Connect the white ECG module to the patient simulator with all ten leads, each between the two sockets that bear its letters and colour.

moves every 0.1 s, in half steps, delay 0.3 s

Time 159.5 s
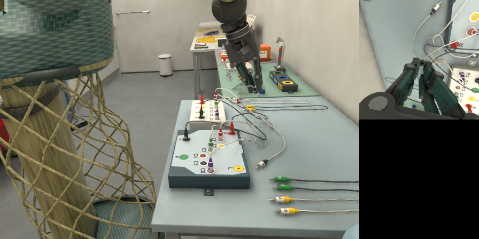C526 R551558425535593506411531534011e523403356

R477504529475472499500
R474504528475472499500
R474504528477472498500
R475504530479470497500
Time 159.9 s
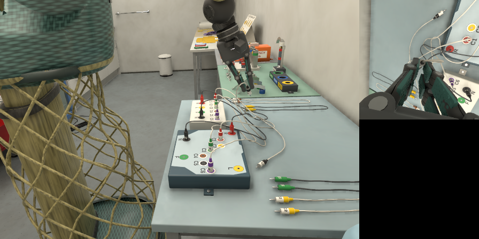C526 R546560431536593494407536509011e530397382

R475504530481470498500
R474504528483470497500
R472504529484468499500
R474502528487468502500
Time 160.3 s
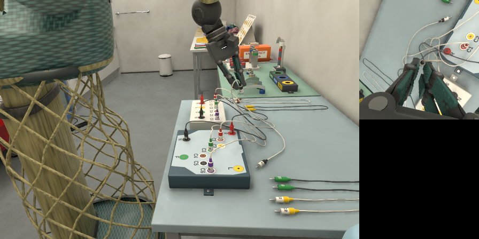C526 R541561438540591488409537482011e532396403

R476502528489468505500
R475502526490468507500
R475500526489470510500
R475498526490472512500e473478567
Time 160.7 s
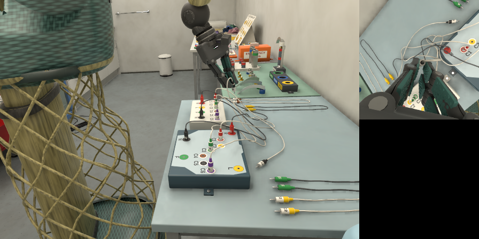C526 R535561444542590489416533457011e531395418

R477498527489474514500e467476574
R477500527488474517500e470478566
R479504526486472516500e472486570
R480510523485472514500e466492586
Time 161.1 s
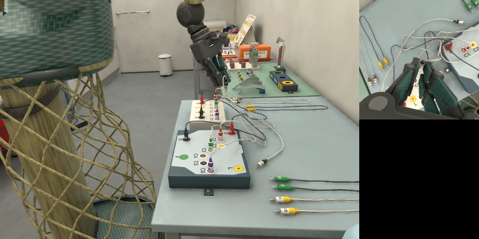C526 R529561450537593490426523437011e526391432

R481522520484474512500e476510583
R483536520482474509500e501534560
R487554513484474503500e534562523
R494568505488478499500e553582503
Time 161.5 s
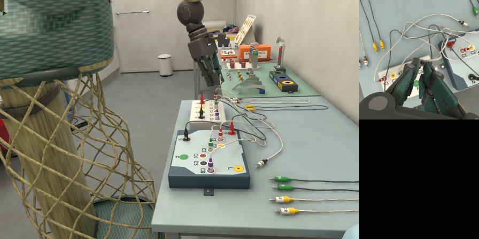C526 R525564455529595486439507421011e520390449

R497566499492482497500e547580506
R497554499495486498500e539568498
R498536501496492497500e533552481
R499522498497496499500e524536477
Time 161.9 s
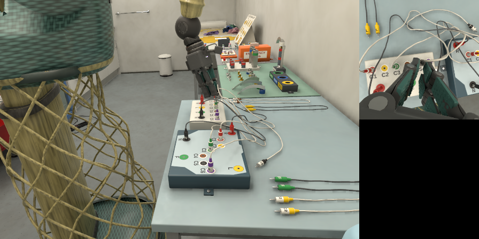C526 R523577456531593482453498412011e528406453

R501510497e514518482
R500502500
hold
hold
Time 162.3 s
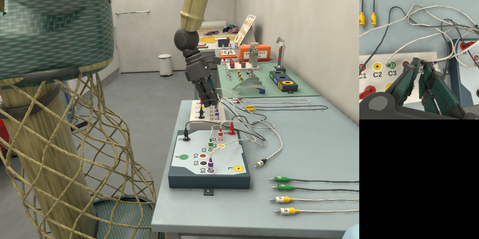C526 R523583456532593481457497410011e534414450

hold
hold
hold
R500504500
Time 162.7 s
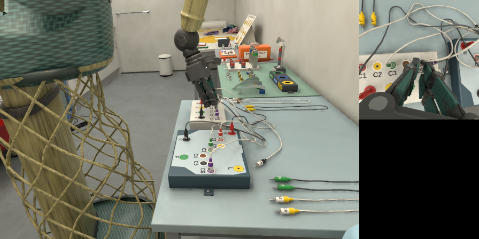C526 R523583456532593481457497410011e534414450

R500508500
R500510500
R502510499
R500510500
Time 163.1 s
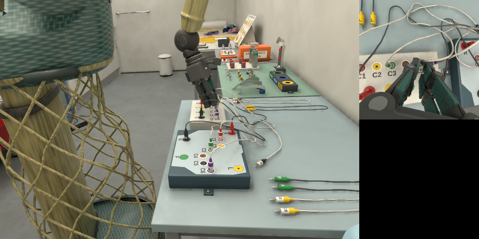C526 R523584456532593481457497410011e534415450

R498510501
R498510501
R498514501500498500500
R500518500
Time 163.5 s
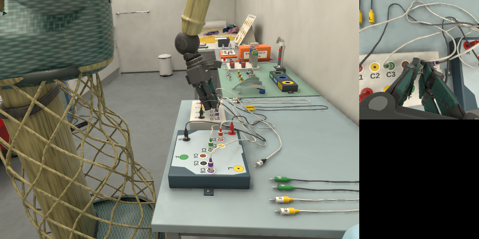C526 R523586456532593481457497410011e535417450

R500522500
R500500500501500502500
hold
hold
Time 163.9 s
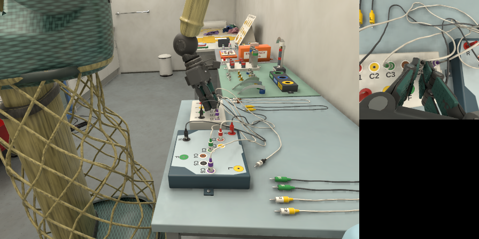C526 R523587456534592480457496410012e535419452

hold
hold
hold
R499494498501500502500
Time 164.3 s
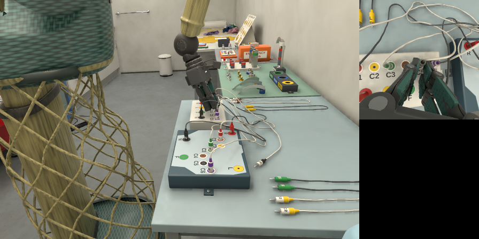C526 R523586456534592481458497410011e535418451

R501488497
R504490498
R502494499
R502498499
hold
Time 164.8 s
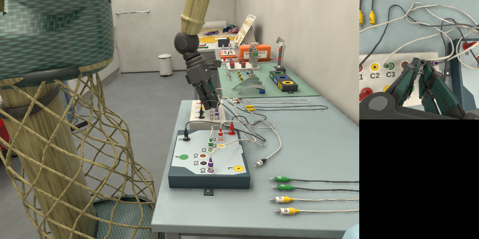C526 R523585456533593481458497410011e535416450

hold
hold
R501502502
R501506502
R500508500
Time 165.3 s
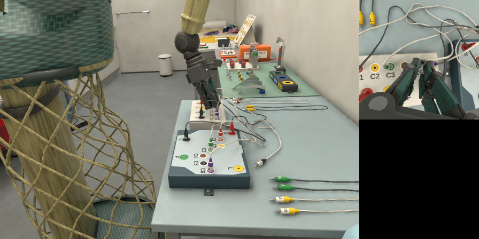C526 R524584456533593481458497410011e535415450

R499510498
R500510500
R498510501
R496510502
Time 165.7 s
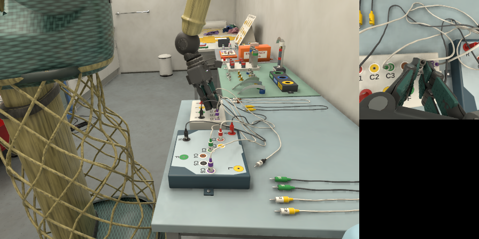C526 R524586456533593481458497410011e535417450

R495512503501502502500
R495512503
R496514502501500502500
R498514501
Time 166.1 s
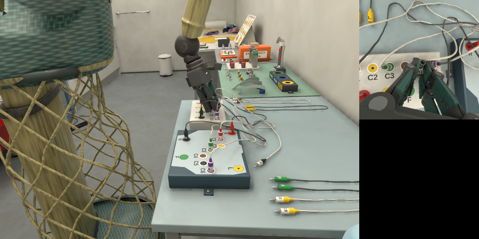C526 R524588456533592481457497410011e536419450

R498516501
R498520501
R500522500
R500500500500500500500
